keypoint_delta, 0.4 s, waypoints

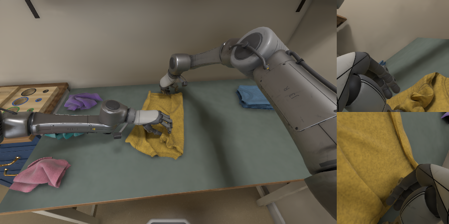R 23 517 667, 35 82 45, -92 39 0, 28, tips 15 29 134, 25 73 135, 6 73 135, -11 74 131. L -19 507 366, 48 88 5, -87 48 -9, 28, tips 15 -28 135, 25 -73 135, 6 -73 136, -12 -73 132. Base. Head 0 46. Camera 1342, 0 72 69, 100 0 0

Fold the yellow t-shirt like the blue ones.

R552420449471534466455518466t500496500i500503500m500504500r500503500 L443433551446511499464526490t500503500i500496500m500496500r500497499 B500500500
